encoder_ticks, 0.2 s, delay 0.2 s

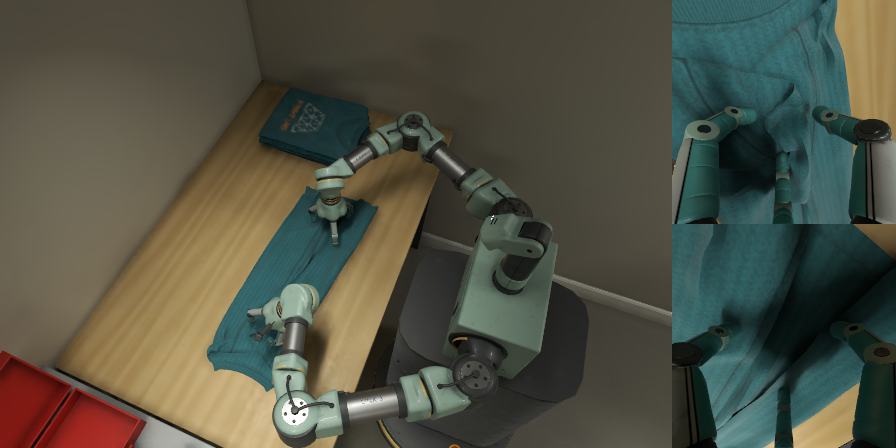R joints 96 36 -102 95 -115 97 29, 525 -193 18, 0 1 -100, -100 2 0, 112, tips 0 -63 146, 56 32 146, -55 32 147. L joints 91 38 -98 110 -150 97 60, 573 184 29, 47 10 -88, 85 19 48, 70, tips 0 45 147, 36 -22 147, -36 -23 146. Torso joints 266. Base. Camera 184 553 1297, 22 -50 -84, -93 -37 -3
3140,2462,885,3128,738,3150,2380,112,0,-63,146,56,32,146,-55,32,147,3088,2477,928,3303,340,3146,2734,70,0,45,147,36,-22,147,-36,-23,146,266,0,0,2048

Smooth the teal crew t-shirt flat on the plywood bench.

3179,2469,889,3130,757,3183,2356,80,0,-53,147,38,22,147,-39,22,147,3083,2473,932,3270,395,3137,2685,115,0,49,147,59,-47,144,-55,-46,145,266,0,0,2048
